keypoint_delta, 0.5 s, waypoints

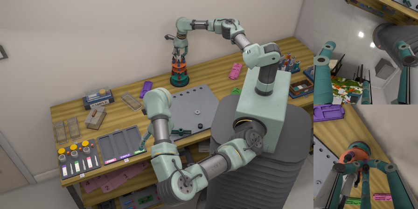R 37 1239 1578, -13 99 8, 75 5 66, 11, tips 0 -13 146, 12 6 146, -11 7 146. L -57 966 700, 0 100 0, 36 0 93, 142, tips 0 82 147, 71 -41 147, -71 -41 147. Base. Camera 1429, -6 73 68, 100 8 0

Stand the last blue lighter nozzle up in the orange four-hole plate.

R501507499508501508491500494t500501500i500499500m501499500 L500500500 B500500500
